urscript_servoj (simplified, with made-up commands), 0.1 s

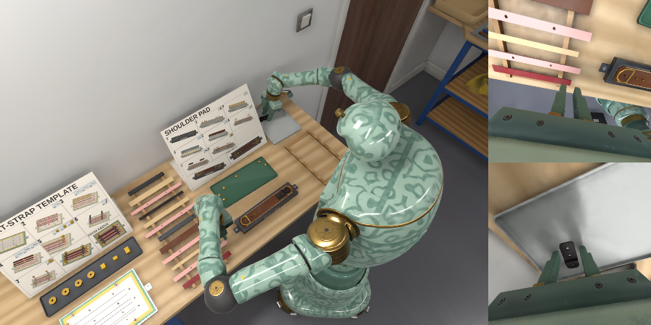R joints 80 41 -100 55 -97 68 -68, 589 -348 18, 11 18 -98, -86 51 0, 37. L joints 78 61 -88 111 117 -109 66, 393 308 99, -17 6 -98, -34 -94 1, 14. Torso joints 352. Base. Camera 56 618 1277, 32 -45 -84, -84 -54 -3
right: servoj([1.4025, 0.7126, -1.7505, 0.9551, -1.6857, 1.1823, -1.1930])
right: rq_move(169)
left: servoj([1.3681, 1.0567, -1.5365, 1.9369, 2.0486, -1.8962, 1.1446])
left: rq_move(222)
set_torso([0.352])
set_base([0.000, 0.000, 0.0000])

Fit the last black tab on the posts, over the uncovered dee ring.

right: servoj([1.4014, 0.7092, -1.7501, 0.9489, -1.6842, 1.1836, -1.1969])
right: rq_move(255)
